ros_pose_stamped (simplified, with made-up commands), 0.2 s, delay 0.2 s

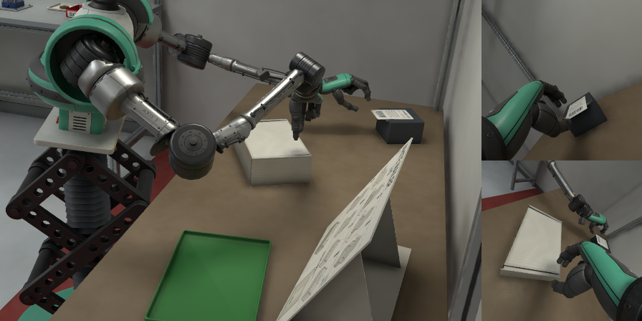R 525 -83 156, 0 0 -100, 20 98 0, 35, tips 15 21 124, 23 72 126, 7 72 125, -10 40 66, -22 39 60. L 768 238 116, 75 4 -66, -66 -3 -75, 33, tips 15 -23 124, 24 -71 125, 6 -71 125, -9 -40 66, -21 -39 59. Base. Camera 294 -1463 748, 6 90 -44, 100 -5 4
right_pose: {position: {x: 0.5252, y: -0.0835, z: 0.1557}, orientation: {x: 0.101, y: 0.995, z: -0.002, w: 0.002}}
right_gripper: {position: 0.0355}
right_thumb: {thumb_x: 0.0151, thumb_y: 0.0214, thumb_z: 0.1245}
right_index: {index_x: 0.0235, index_y: 0.0720, index_z: 0.1256}
right_middle: {middle_x: 0.0066, middle_y: 0.0719, middle_z: 0.1249}
right_ring: {ring_x: -0.0097, ring_y: 0.0403, ring_z: 0.0659}
right_little: {little_x: -0.0216, little_y: 0.0389, little_z: 0.0599}
left_pose: {position: {x: 0.7676, y: 0.2383, z: 0.1164}, orientation: {x: -0.661, y: 0.628, z: -0.281, w: 0.301}}
left_gripper: {position: 0.0326}
left_thumb: {thumb_x: 0.0151, thumb_y: -0.0231, thumb_z: 0.1243}
left_index: {index_x: 0.0237, index_y: -0.0708, index_z: 0.1251}
left_middle: {middle_x: 0.0063, middle_y: -0.0706, middle_z: 0.1250}
left_ring: {ring_x: -0.0094, ring_y: -0.0397, ring_z: 0.0660}
left_little: {little_x: -0.0209, little_y: -0.0387, little_z: 0.0593}
base: {forward: 0.0000, left: 0.0000, turn_left: 0.000}

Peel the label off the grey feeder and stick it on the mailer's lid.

right_pose: {position: {x: 0.5254, y: -0.0836, z: 0.1556}, orientation: {x: 0.101, y: 0.995, z: -0.002, w: 0.002}}
right_gripper: {position: 0.0354}
right_index: {index_x: 0.0239, index_y: 0.0720, index_z: 0.1252}
right_middle: {middle_x: 0.0066, middle_y: 0.0720, middle_z: 0.1250}
right_little: {little_x: -0.0214, little_y: 0.0389, little_z: 0.0595}
left_pose: {position: {x: 0.8007, y: 0.2377, z: 0.0788}, orientation: {x: -0.625, y: 0.595, z: -0.345, w: 0.370}}
left_gripper: {position: 0.0323}
left_thumb: {thumb_x: 0.0152, thumb_y: -0.0228, thumb_z: 0.1246}
left_middle: {middle_x: 0.0063, middle_y: -0.0699, middle_z: 0.1258}
left_little: {little_x: -0.0206, little_y: -0.0386, little_z: 0.0593}
